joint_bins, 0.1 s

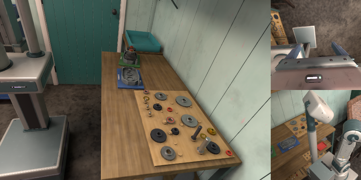R joints 8 -4 -45 136 -4 47 -50, 234 -242 1031, 0 0 -100, 0 -100 0, 110. Torso joints 535. Base. Camera 806 455 1341, -76 27 -59, 23 96 15

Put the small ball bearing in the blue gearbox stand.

128 128 128 128 128 128 128 255 128 132 128 133
